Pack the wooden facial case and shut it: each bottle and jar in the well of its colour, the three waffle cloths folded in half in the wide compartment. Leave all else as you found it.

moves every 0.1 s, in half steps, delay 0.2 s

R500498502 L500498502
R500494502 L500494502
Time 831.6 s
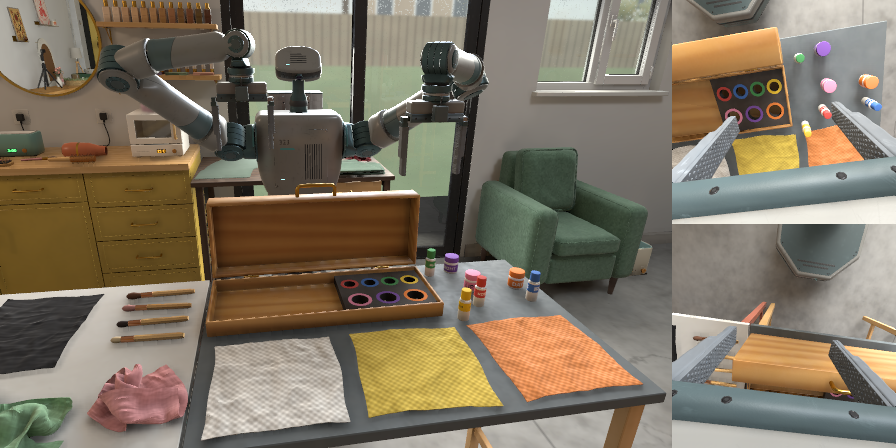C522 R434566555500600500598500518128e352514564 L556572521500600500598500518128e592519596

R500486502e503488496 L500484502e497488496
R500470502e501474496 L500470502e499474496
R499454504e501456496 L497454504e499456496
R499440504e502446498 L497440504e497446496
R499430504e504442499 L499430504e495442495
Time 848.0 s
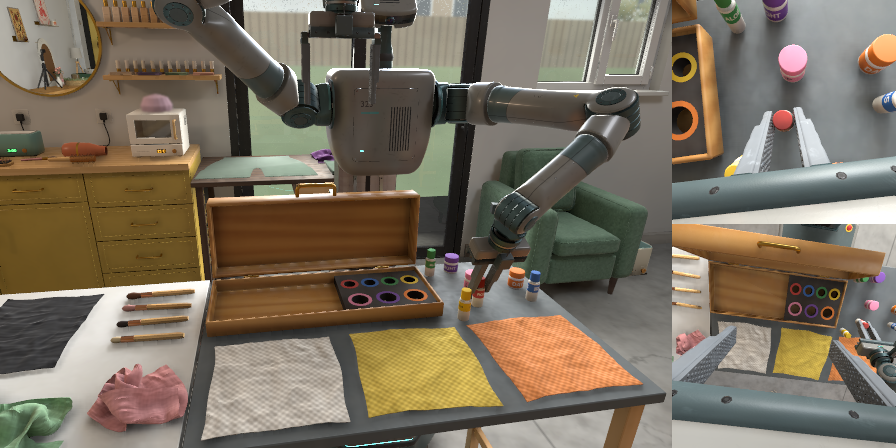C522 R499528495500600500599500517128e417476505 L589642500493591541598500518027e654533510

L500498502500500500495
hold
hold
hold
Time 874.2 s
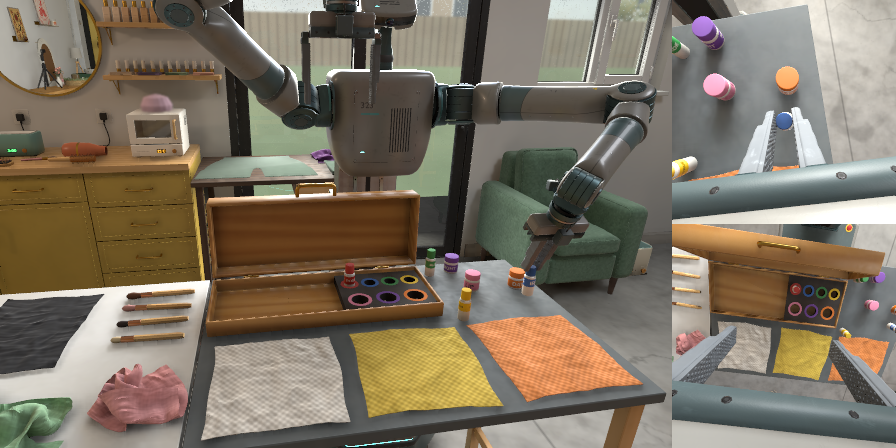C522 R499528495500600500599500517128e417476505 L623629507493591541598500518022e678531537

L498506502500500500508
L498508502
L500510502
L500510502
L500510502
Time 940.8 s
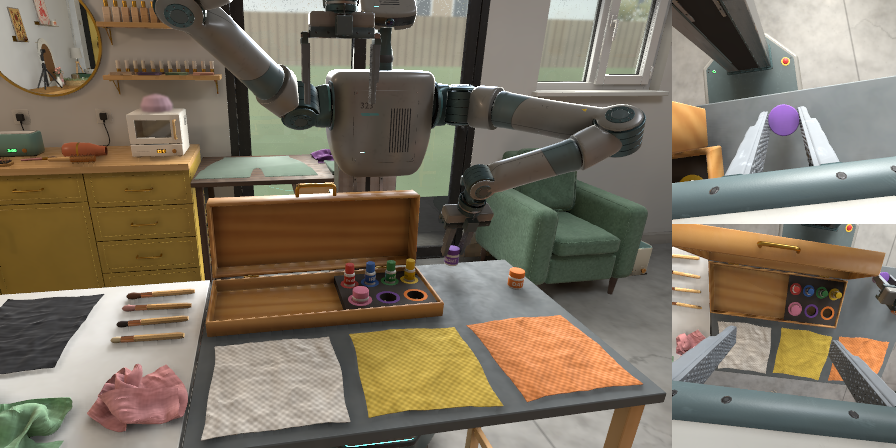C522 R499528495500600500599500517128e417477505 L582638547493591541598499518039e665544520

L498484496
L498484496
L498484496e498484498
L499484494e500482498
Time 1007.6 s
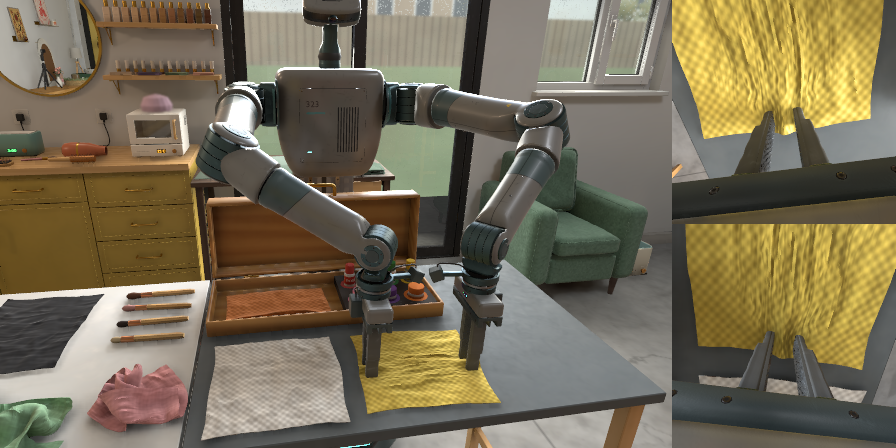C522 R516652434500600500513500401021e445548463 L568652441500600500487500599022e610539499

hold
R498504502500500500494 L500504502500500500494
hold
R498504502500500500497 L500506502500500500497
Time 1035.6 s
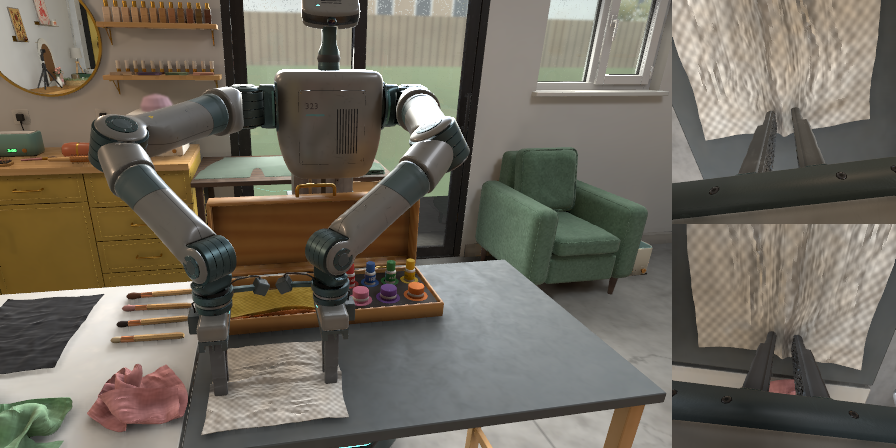C522 R445652419500600500518500402022e389546471 L496652429500600500482500598021e551546482

R500504502500500500493 L502504504500500500494
hold
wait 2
R500504504500500500495 L502506504500500500494
hold
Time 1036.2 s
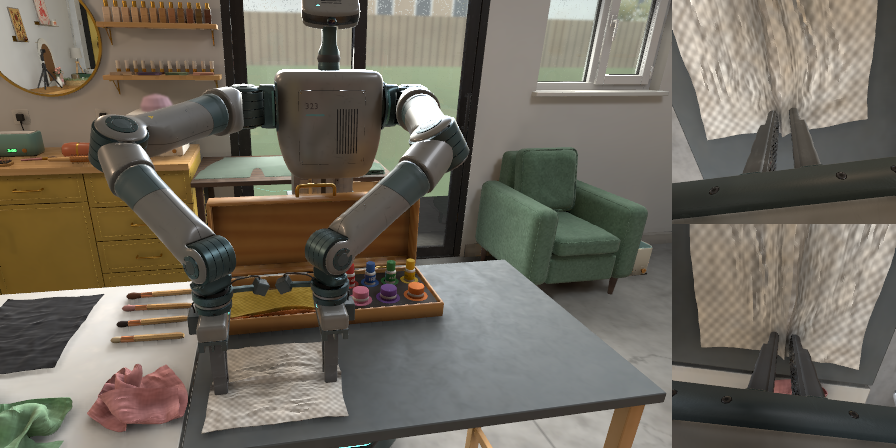C522 R445652419500600500518500402016e389546471 L496652429500600500482500598016e551546482

L502504502
hold
R500506504500500500496 L502504502500500502497
hold
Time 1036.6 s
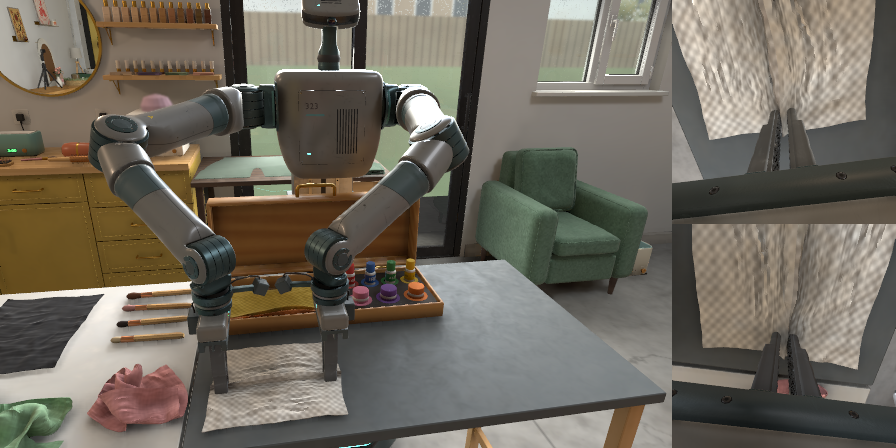C522 R445652419500600500518499402011e389546471 L496652429501600500482500598010e551546482

R500504502
hold
R500504502500500500495 L502504504500500500495
hold
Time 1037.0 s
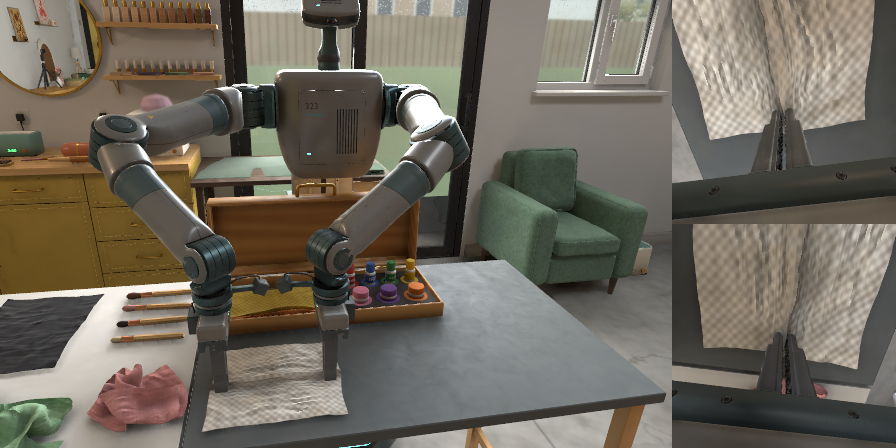C522 R445652419500600499518499402005e389546471 L496652429500600500482500598005e551546482

hold
hold
L502506504
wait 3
R500502502 L502502504
R500498502 L502500504
R500494502 L502494504
R500490502 L502490504
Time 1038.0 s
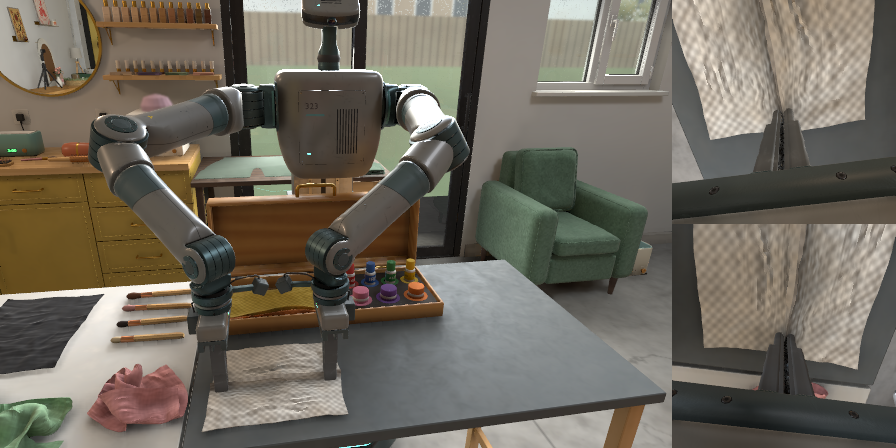C522 R445652419500600499518499402002e389546471 L496652428500600500482501598002e551546482

R502484502 L502484504
R502478504 L502480504
R502476504 L502476502
R502476502 L502478502
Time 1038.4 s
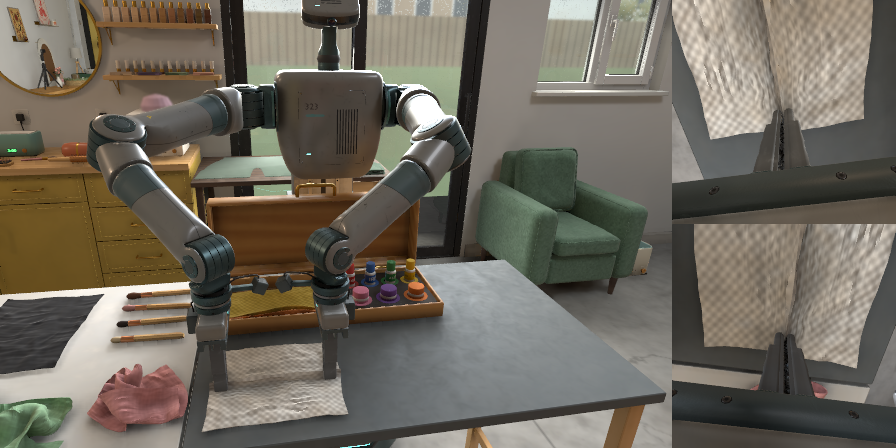C522 R445651419500600500518499402002e389546471 L496651429500600500482500598002e552545482

R502478502 L502478502
R502478502 L502478502
R502478504 L502476502
R500476502 L502476502
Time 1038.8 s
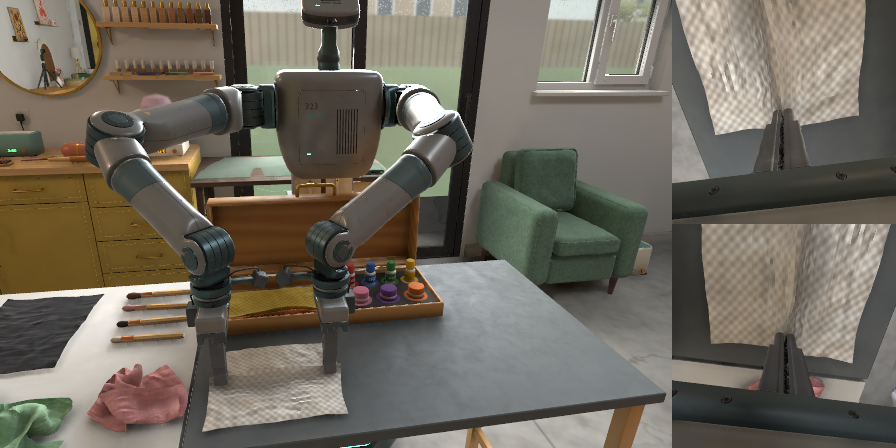C522 R445648419500600499518499402002e388544472 L496648429500600500482500598002e553543481

R500476502 L503476504
R500476502 L503478504
R502476502 L504478502
R502478502 L502478502
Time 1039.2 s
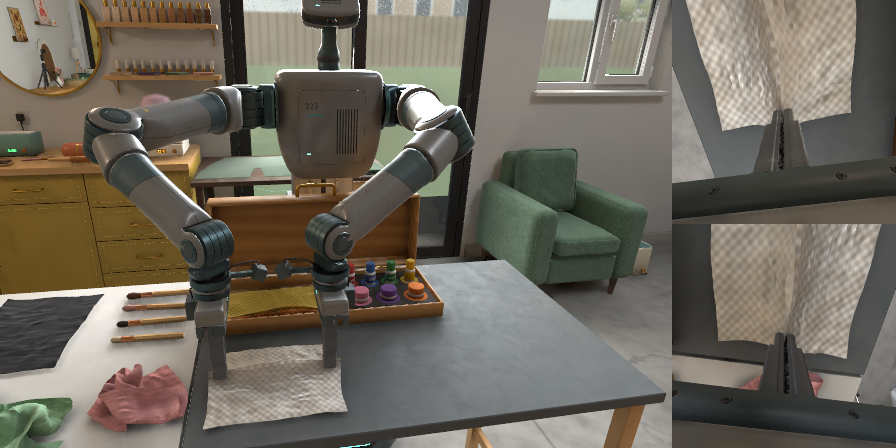C522 R445645419500600499518499402002e387542472 L496645429500600500482500598002e553541481

R502478504 L502476502
R502478504 L502476502
R502476504 L502476502
R502476502 L502478504
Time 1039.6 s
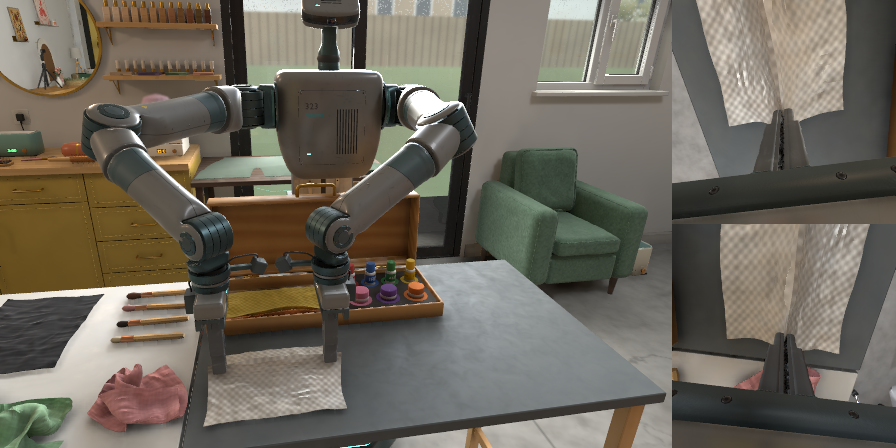C522 R445641419501600499518499402002e386540472 L496641429500600500482500598002e554538481

R502476502 L502478504
R500476502 L502478504
R500476502 L502476502
R500476502 L502476504
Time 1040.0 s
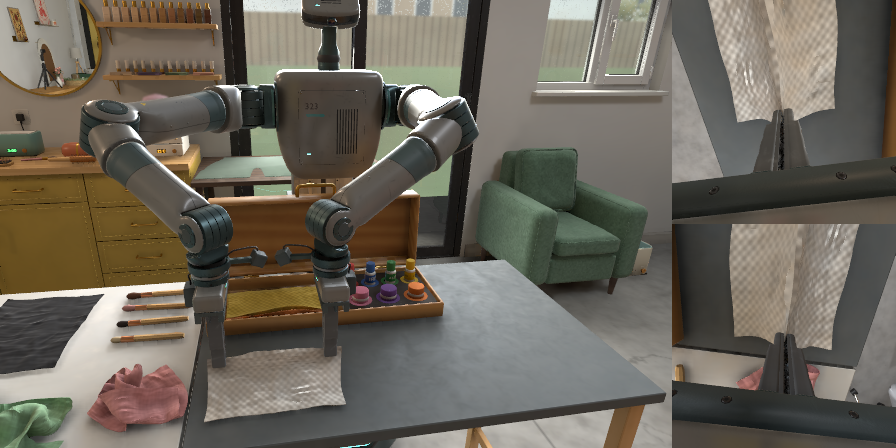C522 R445638419501600499518499402002e386538472 L496638429500600500482500598002e555536481

R502478504 L502478504
R502478504 L502478504
R502476504 L502478502
R502476502 L502476502
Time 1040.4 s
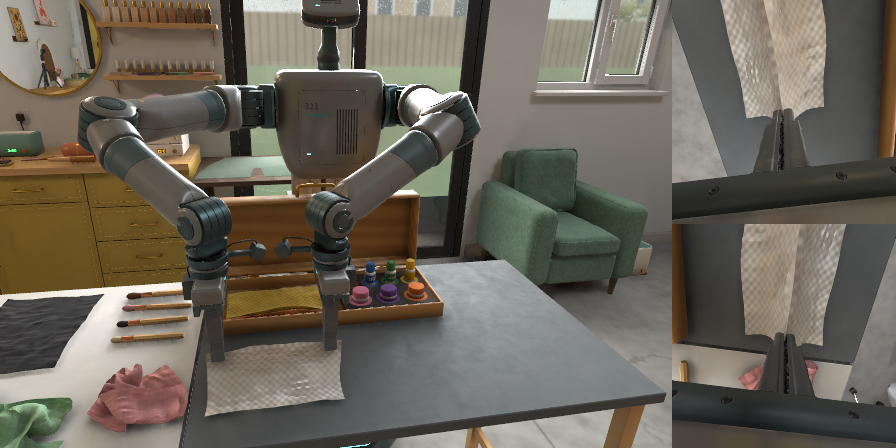C522 R444635419501600499518499402002e385537473 L496635429500600500482500598002e556534481

R502476504 L502476504
R502478504 L502476504
R500478504 L502478504
R500476504 L502478504
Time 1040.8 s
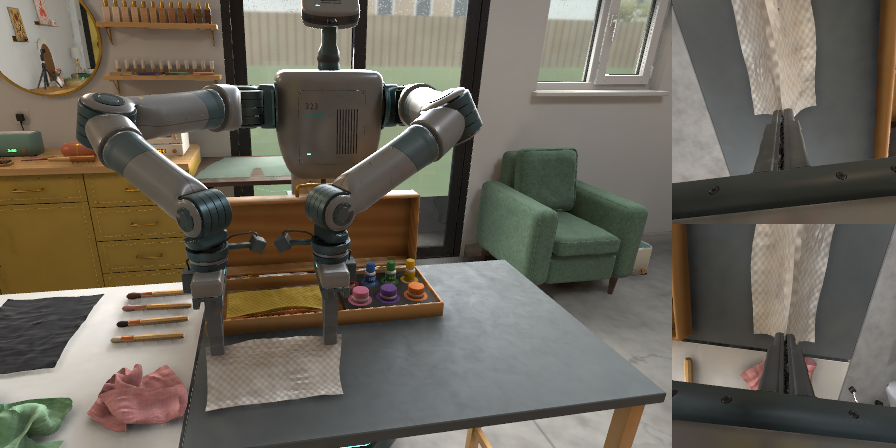C522 R445631419501600499518499402002e384535473 L496631429500600500482500598002e556532482

R500476504 L502478504
R502476504 L502476504
R502476504e506488497 L502476504
R502476504502500502500e508486497 L502476502
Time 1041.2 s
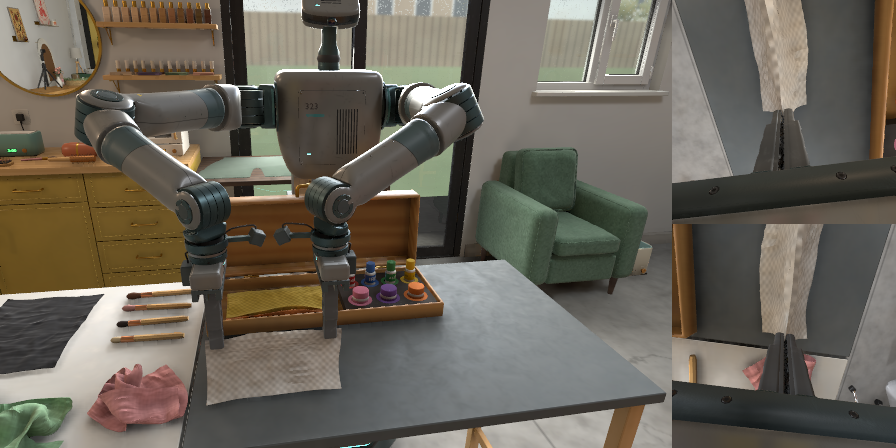C522 R444628420501600499518499402002e384533474 L496628429500600500482500598002e557530482

R502476504e508486497 L502478502
R502478504 L502478504
R502476504 L502478504
R502476504 L501476506
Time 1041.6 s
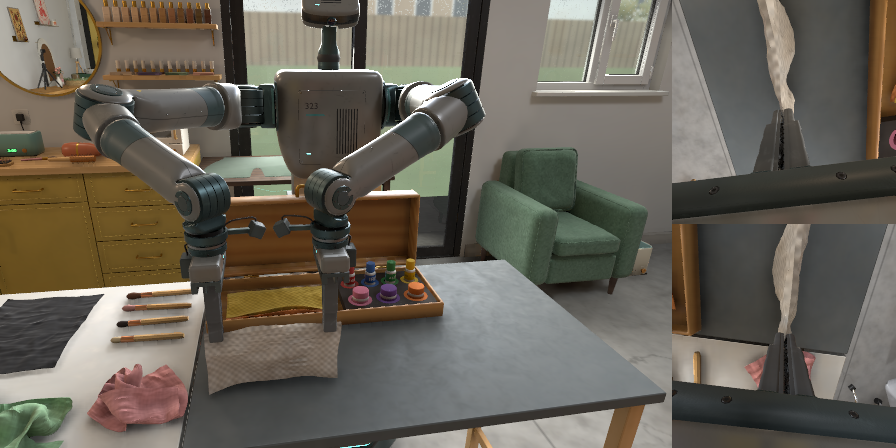C522 R444625420500600500518500402002e384531474 L496625429500600500482500598002e557527482

R502476504 L501476506
R502478504 L502476504
R502478504 L502476504
R500476504 L502478504
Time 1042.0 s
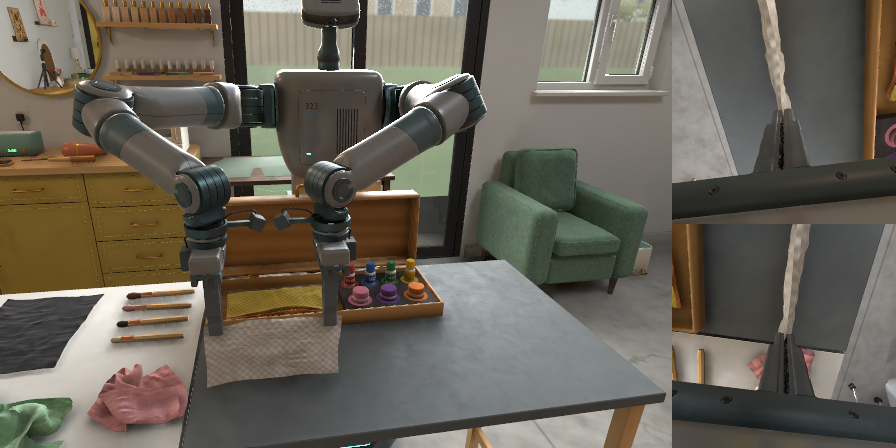C522 R444621420500600500518500402002e383529474 L496621430500600500482500598002e558525482

R500476504 L502478504
R500476504 L502478504
R502476504 L502476504
R502476504 L502476504
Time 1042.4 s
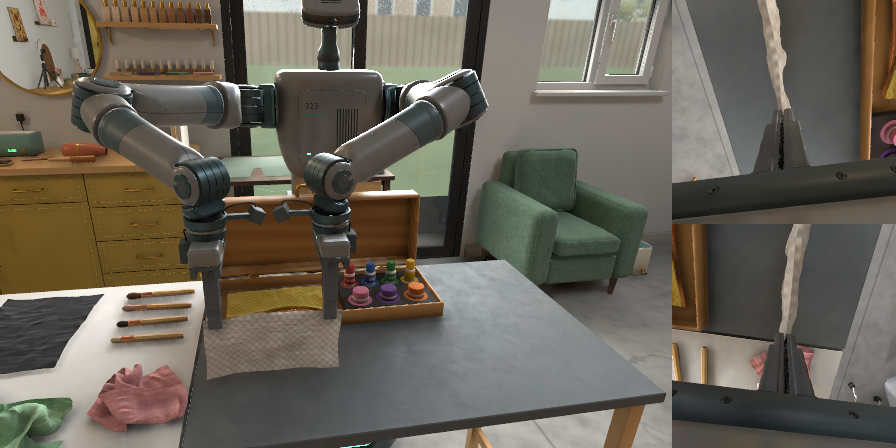C522 R444618420500600500518500402002e383528474 L496618430500600500482500598002e558523483

R501476506 L502476504
R501478506 L501478506
R501478506 L501478506
R502478504 L501480506
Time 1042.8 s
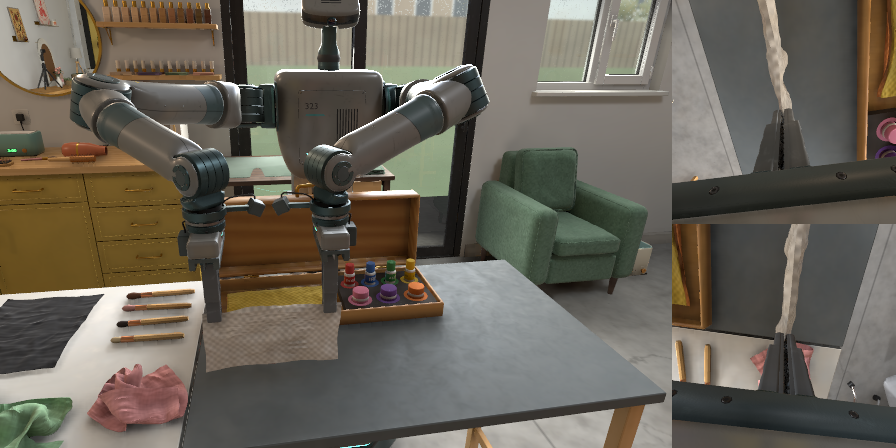C522 R444614421500600500518500402002e382526475 L496615430500600500482500598002e559521483

R502480504 L502482504
R502484502 L502486504
hold
hold
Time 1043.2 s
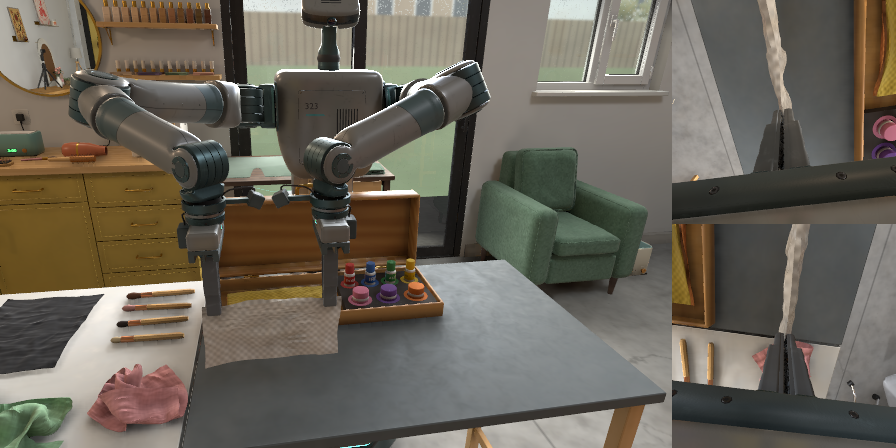C522 R444611421500600500518500402002e382524475 L496612430500600500482500598002e559519483

L502496502
hold
hold
hold
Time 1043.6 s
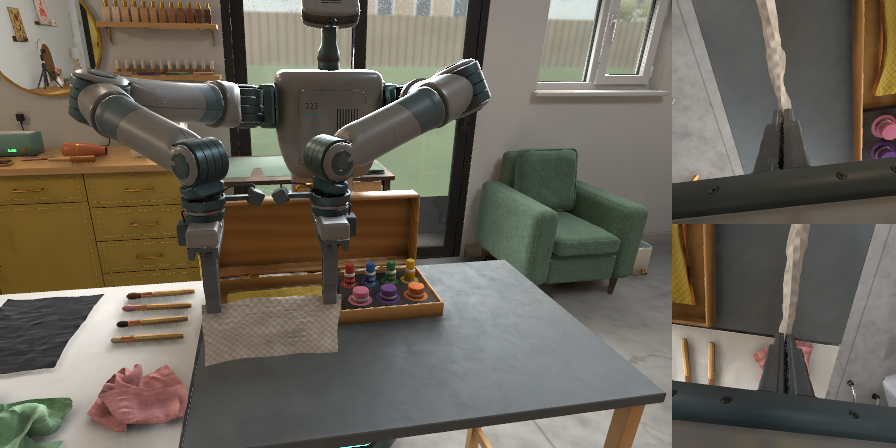C522 R444610421500600500518500402002e382524475 L496611431500600500482500598002e559519483

hold
hold
hold
hold
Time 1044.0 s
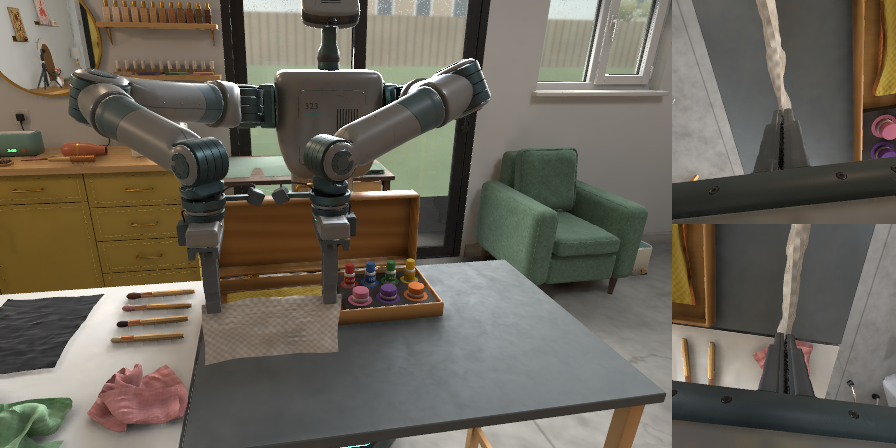C522 R444610421500600500518500402002e382524475 L496611430500600500482500598002e559519483

R501496508 L501496508
R501496512 L503496512
R500496520 L502496518502500500500e498494502
R499496526502500500500 L501496524e500492502
R498494532506500501500 L500494532506498501500
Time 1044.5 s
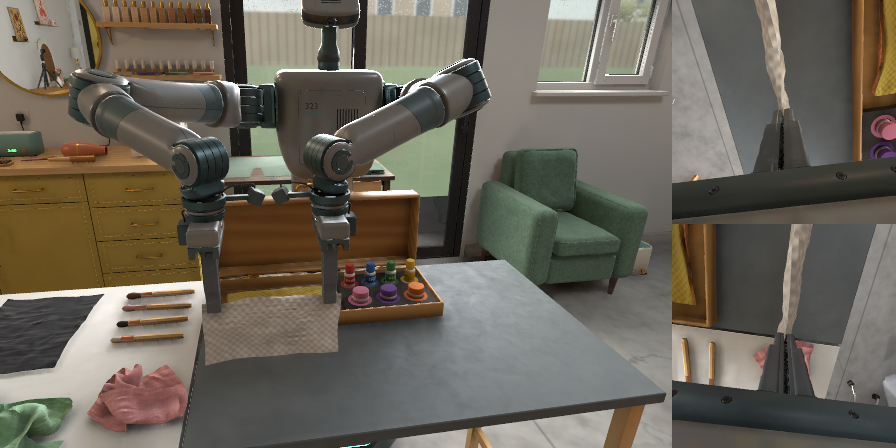C522 R444610421500600500518500402002e381524476 L496610431500600500482500598002e559518483

R497494538510500501500 L499494540508500501500
R499492546512500501500 L498494548512500501500
R500492554514500504500e498496502 L498494554514500504500
R496492564514500504500e496492503 L497494562514500504500
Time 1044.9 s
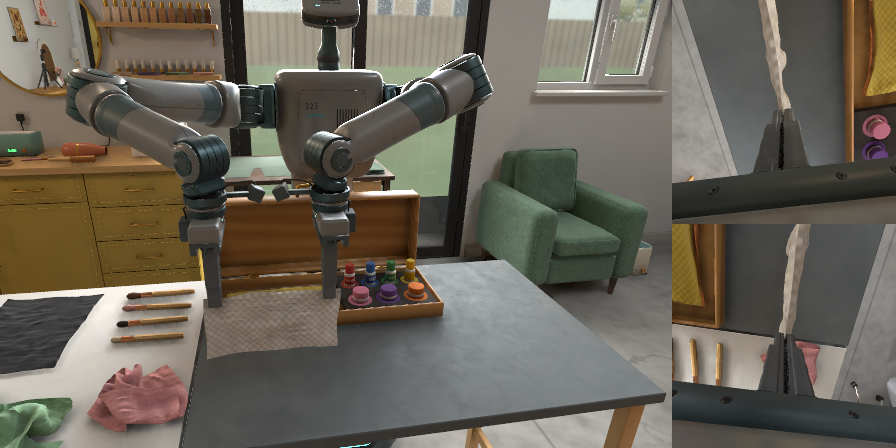C522 R444610426500600502518502402002e380524477 L495610435500600502482498598002e560516484

R496494570516500504500 L496494570516500504500
R495494578516500504500 L495494578516500502500
R494494584518500504500 L494494584518500502500
R492496588520500504500 L494494588520500502500
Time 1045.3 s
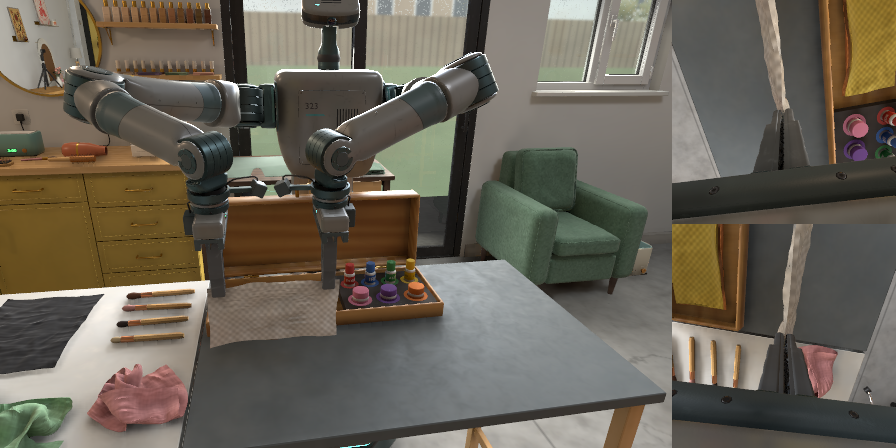C522 R443609435498600509518510402002e378522478 L495609444498600509482491598002e563515484

R491496592520500502500 L493496592520500504500
R491496594520500502500e485500510 L493498592520500504500
R491498594520502502500 L491498594520500504500
R491498594520500504500 L491498594522500503500
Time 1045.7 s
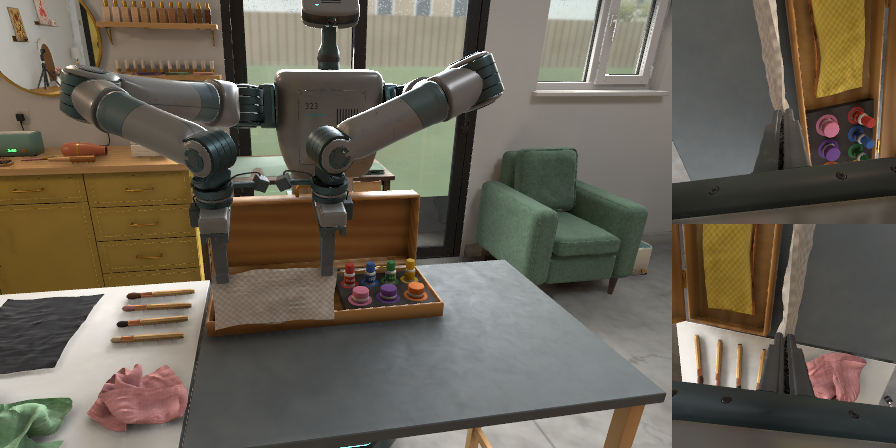C522 R442609448496598519518519403002e375523480 L493609457497598519483481597002e566515485

R489500593522500505500 L491500594522500503500
R489502593522500505500 L489502593522500505500e510514499
R489504593522500505500 L489504593522500505500
R489504593520500504500 L489504593520500504500
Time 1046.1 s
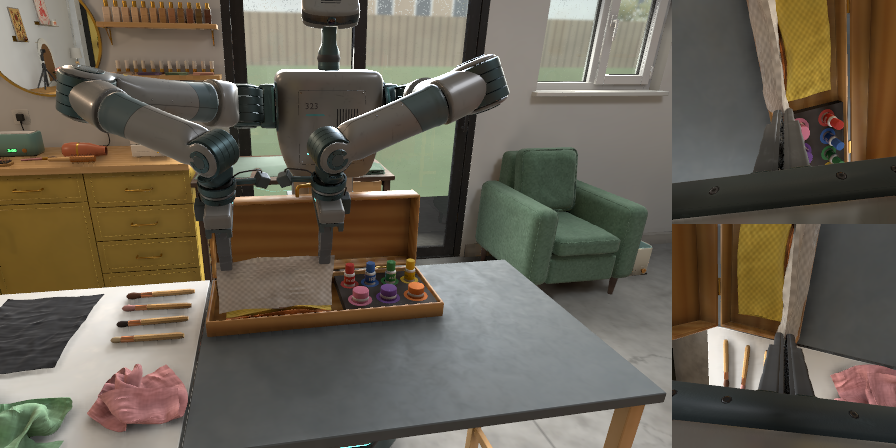C522 R440609463495596529517529406002e372523482 L492609472495595529483470594002e569517485

R487504593520500504500e487510509 L489506593520500502500
R487508593520500502500e487512509 L487508591520500502500
R485510591520500502500 L487510591520500504500
R486514587518500502500 L486514587518500504500
